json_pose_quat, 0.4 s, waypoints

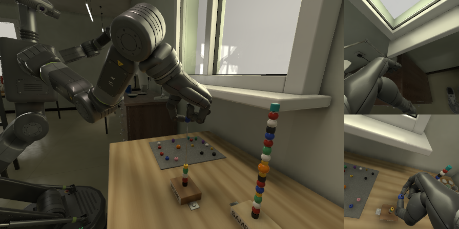R 270 -769 202, 19 27 -95, 81 -59 -1, 4, tips 18 33 107, 18 58 108, 7 45 66, -10 42 59, -22 40 53. L 497 -86 362, 0 0 -100, -100 0 0, 96, tips 15 12 123, 21 -106 124, 4 -106 125, -13 -107 122, -28 -104 102. Camera -2 -1010 315, 65 72 -25, 74 -67 2
{"right": {"position": [0.270, -0.769, 0.202], "rotation": [0.077, -0.879, -0.448, -0.145], "gripper": 0.004, "thumb": [0.018, 0.033, 0.107], "index": [0.018, 0.058, 0.108], "middle": [0.007, 0.045, 0.066], "ring": [-0.010, 0.042, 0.059], "little": [-0.022, 0.040, 0.053]}, "left": {"position": [0.497, -0.086, 0.362], "rotation": [0.000, 0.707, -0.707, -0.001], "gripper": 0.096, "thumb": [0.015, 0.012, 0.123], "index": [0.021, -0.106, 0.124], "middle": [0.004, -0.106, 0.125], "ring": [-0.013, -0.107, 0.122], "little": [-0.028, -0.104, 0.102]}}

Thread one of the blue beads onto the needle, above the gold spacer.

{"right": {"position": [0.270, -0.769, 0.111], "rotation": [0.075, -0.878, -0.449, -0.147], "gripper": 0.000, "thumb": [0.018, 0.034, 0.106], "index": [0.019, 0.053, 0.106], "ring": [-0.010, 0.041, 0.060], "little": [-0.021, 0.040, 0.054]}, "left": {"position": [0.496, -0.086, 0.363]}}
